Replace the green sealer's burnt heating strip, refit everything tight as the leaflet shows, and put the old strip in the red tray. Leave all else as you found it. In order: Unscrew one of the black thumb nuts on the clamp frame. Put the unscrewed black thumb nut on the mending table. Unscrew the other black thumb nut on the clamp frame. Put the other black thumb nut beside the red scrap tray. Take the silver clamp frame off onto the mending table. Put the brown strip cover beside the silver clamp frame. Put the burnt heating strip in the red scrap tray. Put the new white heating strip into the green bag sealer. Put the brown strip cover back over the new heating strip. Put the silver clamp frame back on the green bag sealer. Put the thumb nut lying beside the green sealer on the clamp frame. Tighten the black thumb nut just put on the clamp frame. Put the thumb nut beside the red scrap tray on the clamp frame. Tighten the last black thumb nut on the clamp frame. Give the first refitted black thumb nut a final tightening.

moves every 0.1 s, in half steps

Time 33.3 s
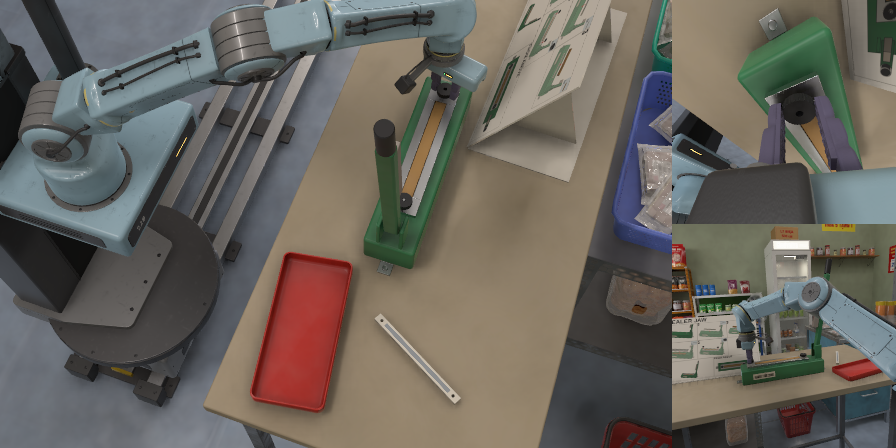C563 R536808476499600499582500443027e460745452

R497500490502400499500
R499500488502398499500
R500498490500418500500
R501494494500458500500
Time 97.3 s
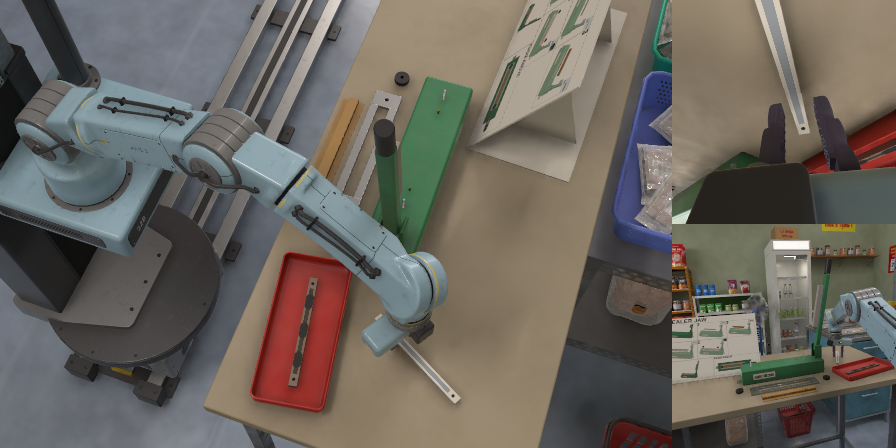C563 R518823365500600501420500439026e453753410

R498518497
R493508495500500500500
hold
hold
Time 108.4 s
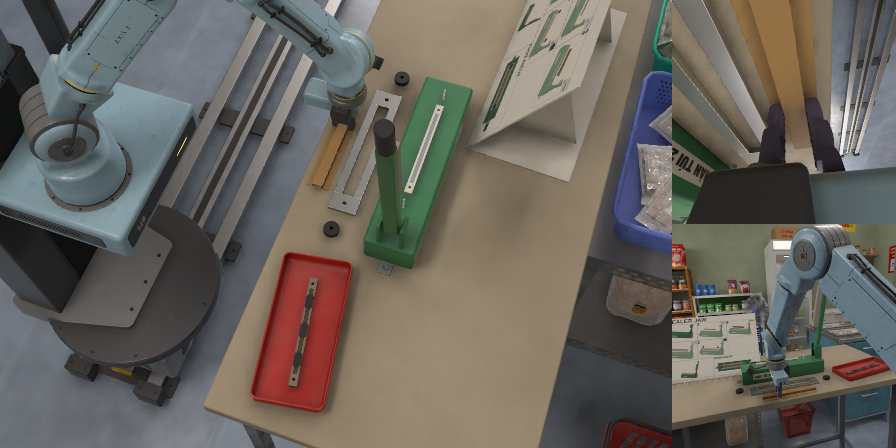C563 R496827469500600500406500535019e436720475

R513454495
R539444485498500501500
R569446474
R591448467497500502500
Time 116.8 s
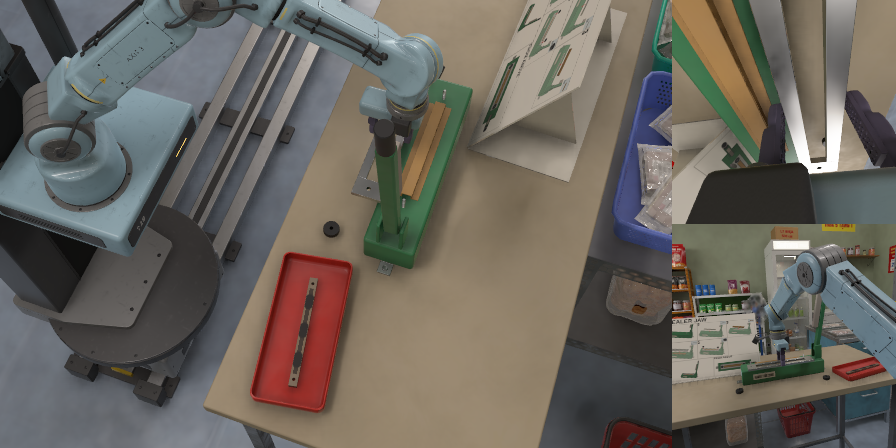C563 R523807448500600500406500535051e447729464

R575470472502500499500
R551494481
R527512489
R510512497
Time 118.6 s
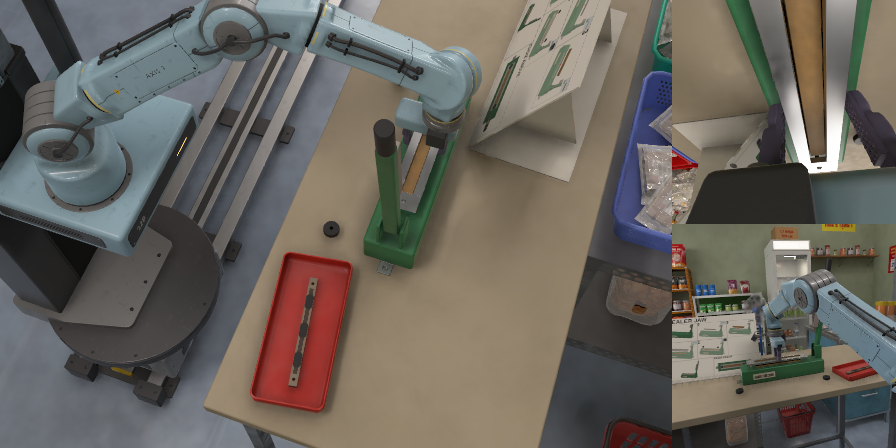C563 R535809444500600500406500535051e456740459

R498510501
R500510500
R500510500
R500508500
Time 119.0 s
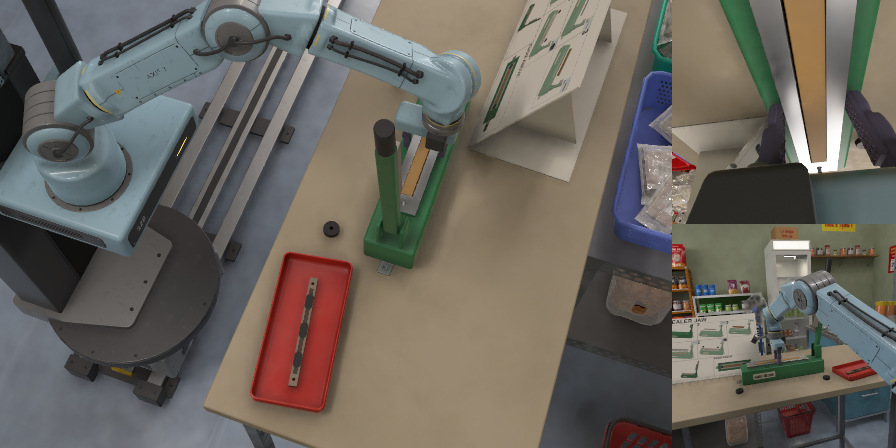C563 R535812444500600500406500535051e457741459

R500504500
R500504500
hold
hold
R500500500
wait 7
R500500500500500500510
R500500500500500500505
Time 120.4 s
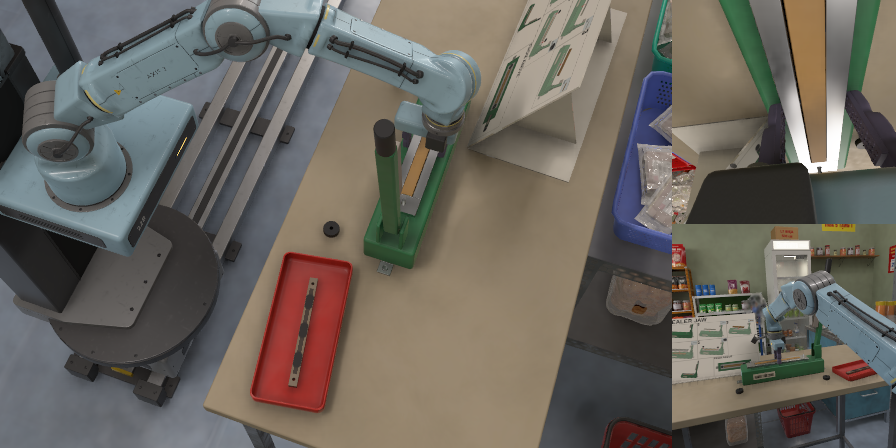C563 R535812444500600500406500535055e457741460

hold
hold
R500500500500500500508
R503502498
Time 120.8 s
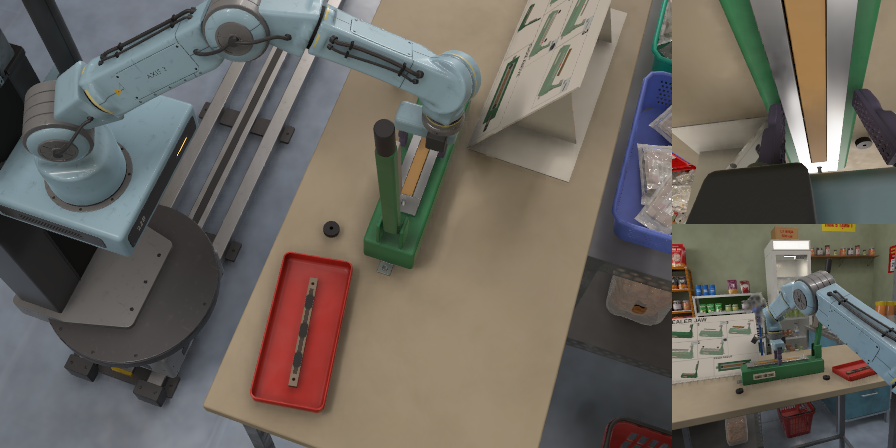C563 R535812444500600500406500535063e457741460

R506498498
R504480499
R501460502500498500500
R496452511500488500500
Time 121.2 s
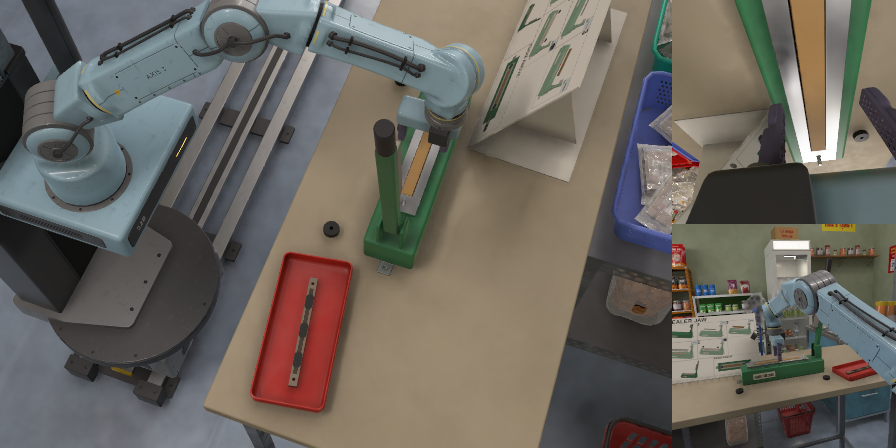C563 R536806444500600500406500533064e457740459

R493456526500476500495
R489478547500458500500
R485502565500438500489
R480520584500420500500
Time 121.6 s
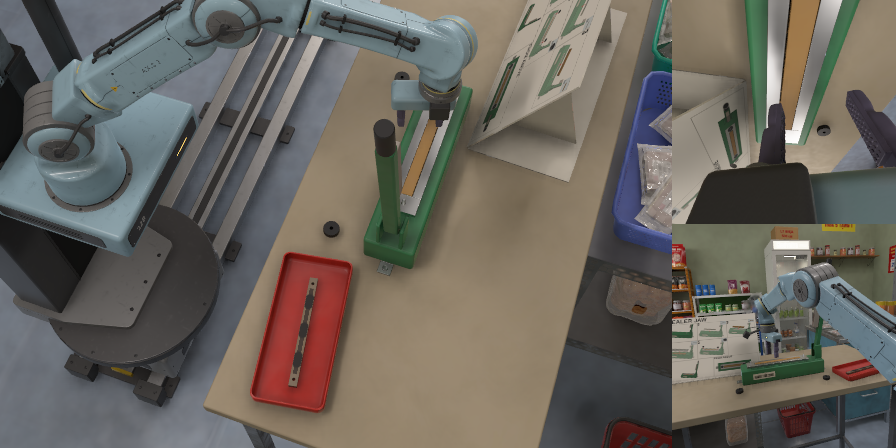C563 R533803453500600500400500503053e453736462

R476526595500410500495
R475530604500404500500
R476530603500404500494
R473528602500404500500
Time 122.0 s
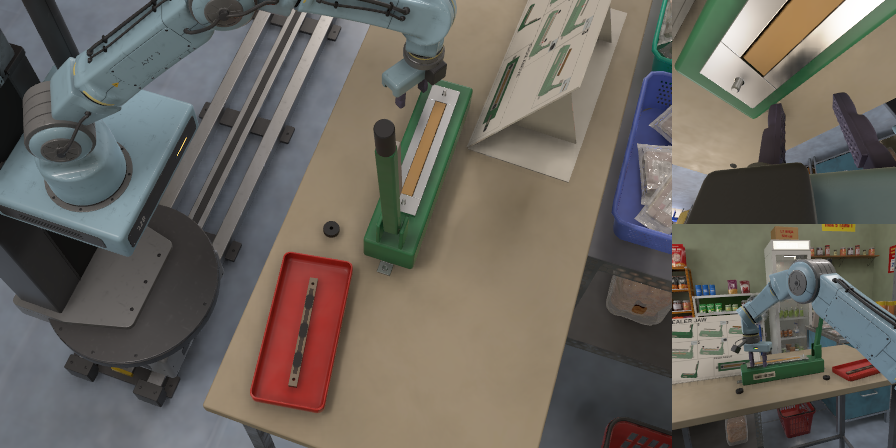C563 R527810478500600500429500430042e451733468

R474528599499406498497
R476526590500416500500
R481522576500430500500
R486518554500448500500
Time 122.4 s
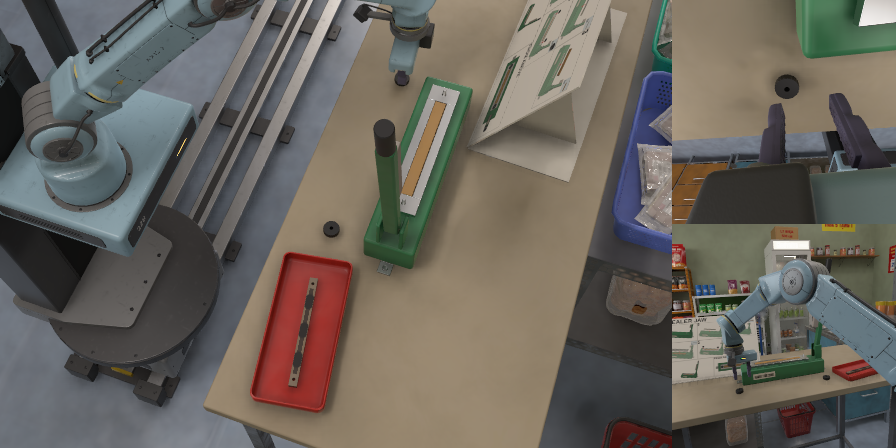C563 R523815497500600500481500402039e450734474

R490510533500468500500
R497504515500484500500
R499502506500496500497
R500500500500500500497
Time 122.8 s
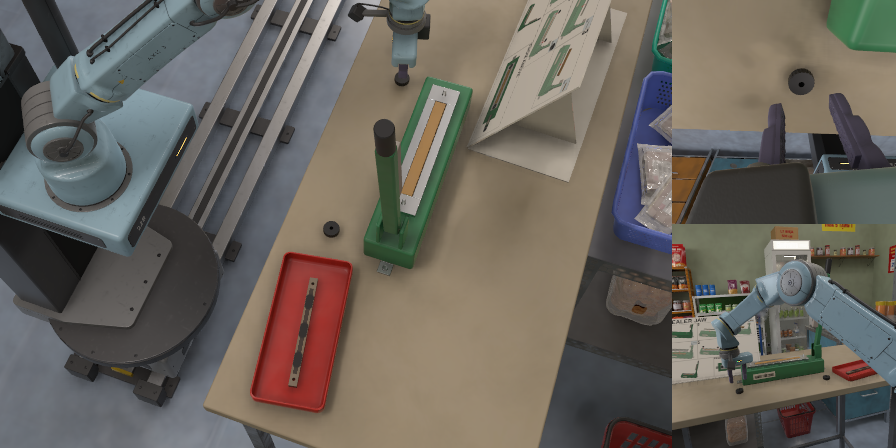C563 R522816500500600500492500400036e450735475

R500500500500500500497
R500500500
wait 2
R500514500
R500530500
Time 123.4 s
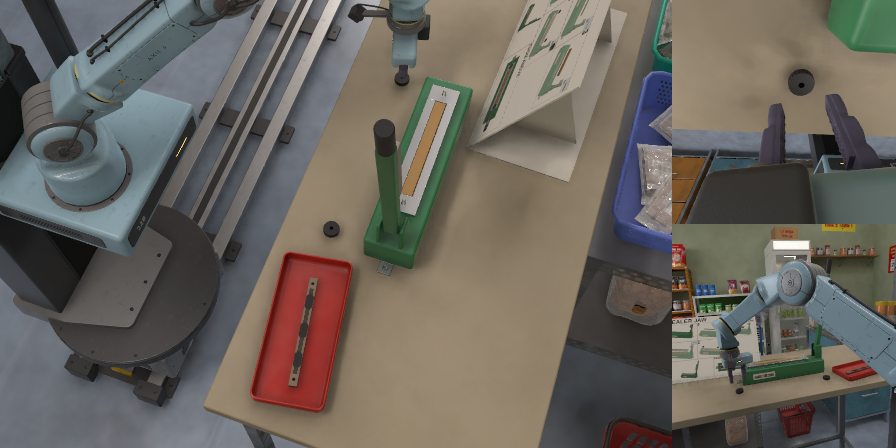C563 R522817500500600500492500400036e450735475

R500538500
R500538500
R500536500500502500500
R499530498500502500495
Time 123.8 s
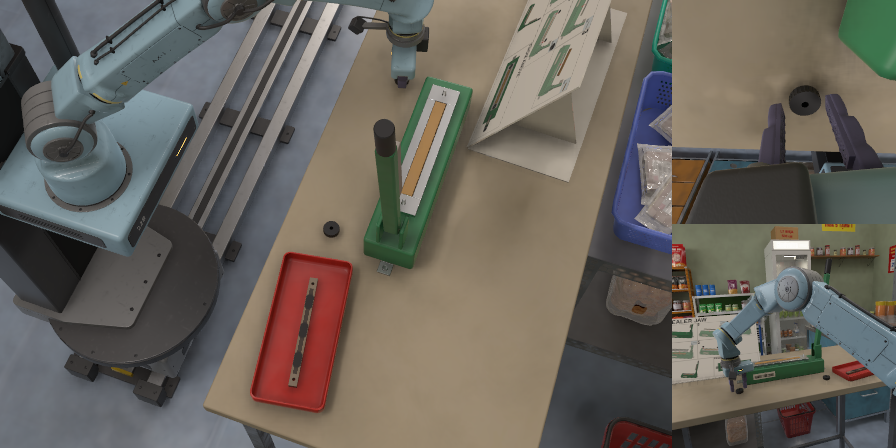C563 R522826500500600500491500400036e453739476

R499514496
R500502490
R499500493
hold
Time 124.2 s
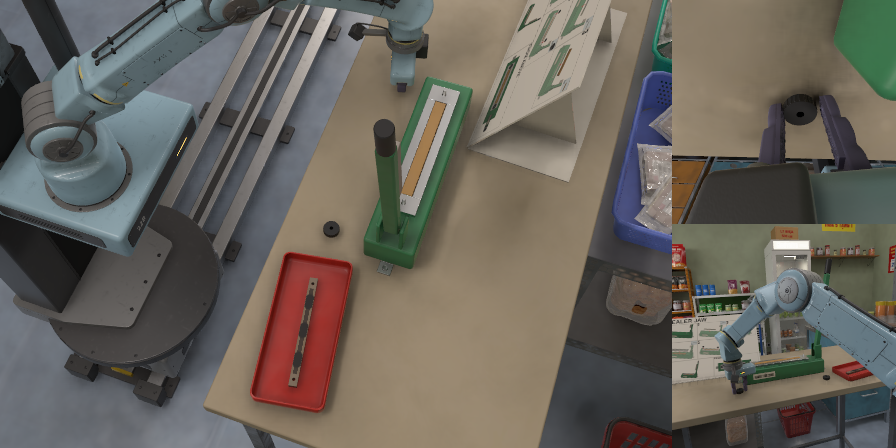C563 R522828498500600500491500400031e453739475

hold
R500500500500500500492
hold
hold
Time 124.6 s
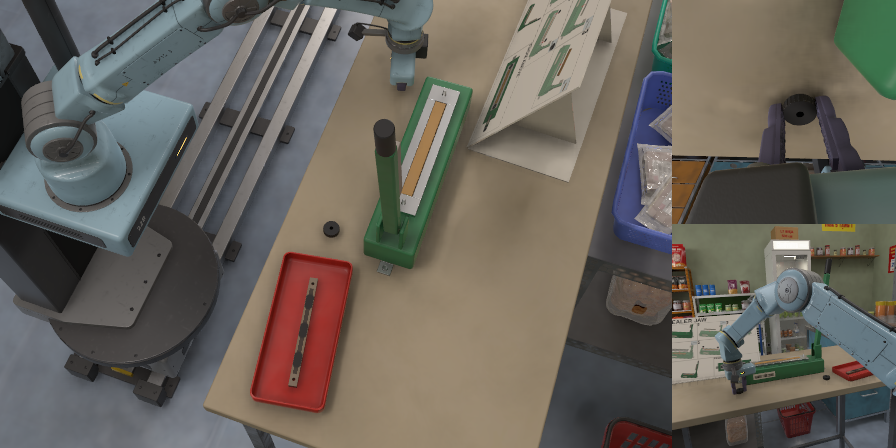C563 R522828498500600500491500400027e453739475

hold
hold
R500500500500500500494
hold
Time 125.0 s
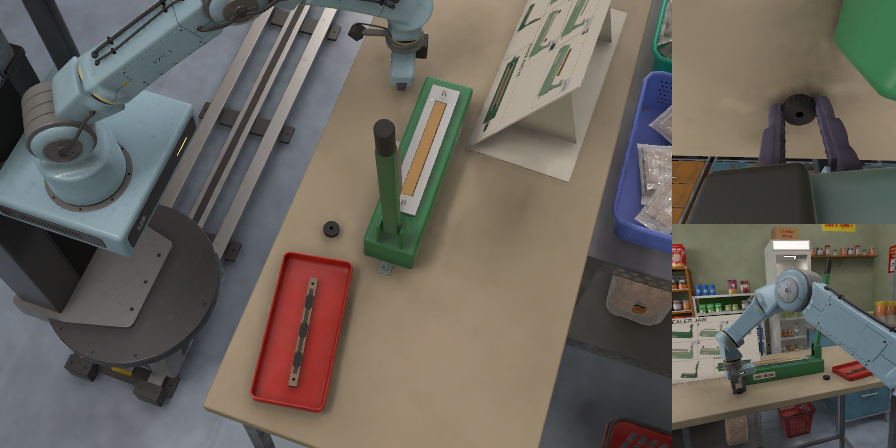C563 R522828498500600500491500400027e453739475

hold
R500480500500498500500
R502460499500496500500
R504438492500486500500
